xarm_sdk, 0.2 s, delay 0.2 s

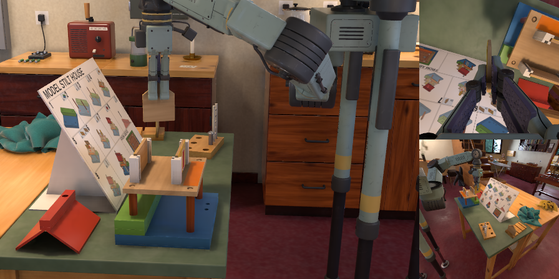R 589 109 241, 0 -1 -100, -22 97 -1, 5. Base. Camera 485 1316 510, -1 -95 -30, -100 1 1
arm.set_servo_cartesian([588.9, 108.9, 240.8, -179.2, -0.1, -167.1])
arm.set_gripper_position(34)
base.move(0.0, 0.0, 0.0)

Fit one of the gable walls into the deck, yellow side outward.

arm.set_servo_cartesian([570.9, 195.5, 243.8, -179.6, 0.0, -182.9])
arm.set_gripper_position(0)
base.move(-0.1, 0.1, 0.0)
